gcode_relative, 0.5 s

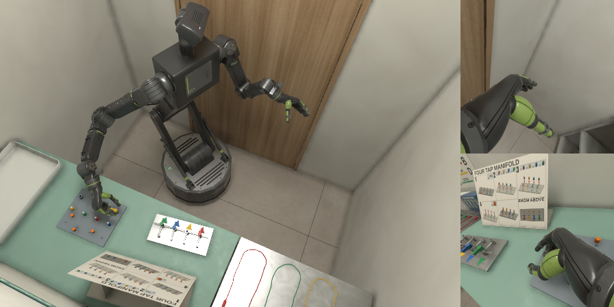R 276 -659 76, 62 38 -68, 52 -85 0, 18, tips 15 24 124, 15 70 125, 7 43 74, -10 40 66, -22 39 60. L 521 278 184, 82 -30 -49, -29 -95 9, 96, tips 15 12 123, 21 -106 124, 4 -106 125, -13 -107 122, -28 -104 102. Base. Camera 1001 -687 1542, -35 36 -86, 68 73 3

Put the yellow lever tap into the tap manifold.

T1 G91 G1 X-31.0 Y-18.8 Z-17.4 A-0.1 B-0.3 C7.5 S18.3
